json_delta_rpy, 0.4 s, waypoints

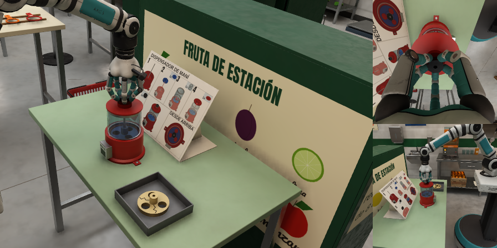R 618 197 235, 0 0 -100, -69 72 0, 30, tips 0 -22 146, 21 -7 146, 14 20 146, -13 19 146, -20 -7 146. Camera 130 -802 843, 51 67 -54, 83 -56 9

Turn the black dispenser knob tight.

{"arm": {"position": {"x": -0.2, "y": 0.0, "z": 0.9}, "rotation": {"roll": -0.2, "pitch": 0.0, "yaw": -49.7}, "grip": 0.10, "thumb": {"thumb_x": 0.0, "thumb_y": 26.3, "thumb_z": -17.2}, "index": {"index_x": -35.3, "index_y": 11.1, "index_z": -26.3}, "middle": {"middle_x": -20.5, "middle_y": -29.7, "middle_z": -25.0}, "ring": {"ring_x": 20.8, "ring_y": -31.1, "ring_z": -26.4}, "little": {"little_x": 33.9, "little_y": 11.2, "little_z": -25.8}}}
